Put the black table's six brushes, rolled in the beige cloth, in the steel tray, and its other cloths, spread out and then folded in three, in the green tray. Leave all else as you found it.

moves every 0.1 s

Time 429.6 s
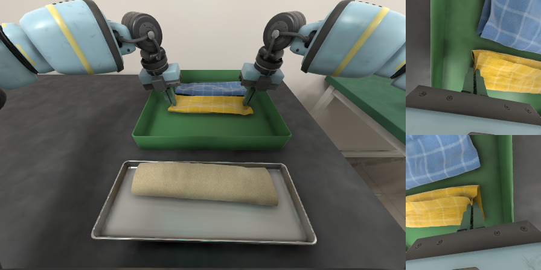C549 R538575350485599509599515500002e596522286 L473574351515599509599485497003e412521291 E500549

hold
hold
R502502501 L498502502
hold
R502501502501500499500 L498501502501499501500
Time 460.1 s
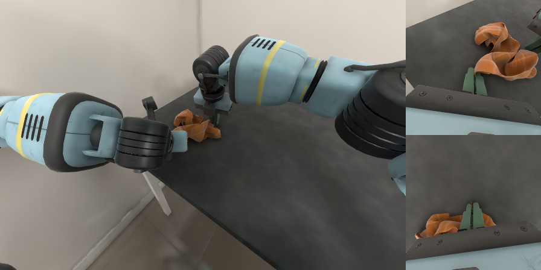C543 R511580350511597522590500457002e562524286 L476578326499571571600500501002e400534293 E506543

R504495501500498500500 L501494501500501500500
R508487502501497500500 L503488502500502500500
R513479502502496500500 L506483503500503500500
R515477502502495499500 L508481503500504500500
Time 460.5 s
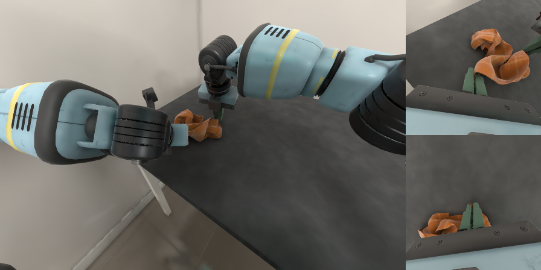C543 R515574351510596525592500462002e565521285 L478572326502571571600500498002e400532293 E506543

R517480502502495499500 L509483504500505500500
R518485500502495499500 L509487506500505500500
R521488500502495499500 L510489508500504500500e503490500
R522489499501495500500 L512489509500504500500e505491501
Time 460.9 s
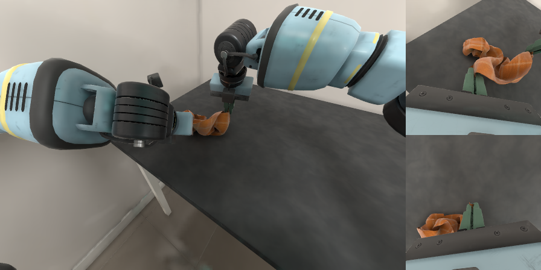C543 R524567351509595528595500469002e574518283 L482566329506571570600500491002e401528293 E506543

R524491498501494500500 L513490510500505500500
R525492497502494499500 L514491511500505500500
R525490497502495499500 L514490512500505500500
R526490497501495500500 L515490512500506500500
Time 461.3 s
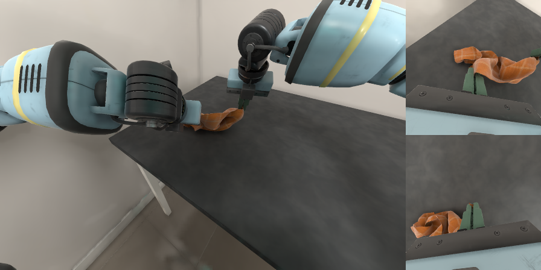C543 R534563350507595532597500477002e585516280 L488562334511571569599500484002e405527294 E506543

R526491497501494500500 L515490512501506500500
R525492497502494500500 L515491512501506500500
R526490497502494503500e527498487 L517490512500507500500
R527489496502495506500e531500484 L518488512500508499500
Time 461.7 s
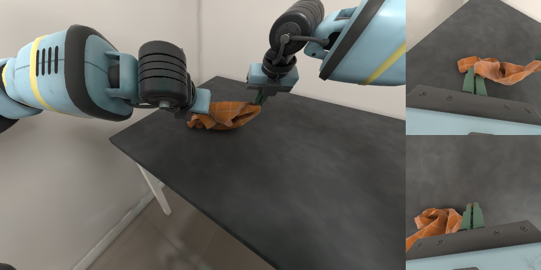C543 R546559348502594535599503486002e596515274 L496558340518571568597500474002e409525295 E506543

R529488495502495509500e533502482 L520487513500509499500
R530488495502494510500 L522487514500510500500
R530487495502494510500 L523487515500510500500
R529488495502495509500 L522488514500510500500
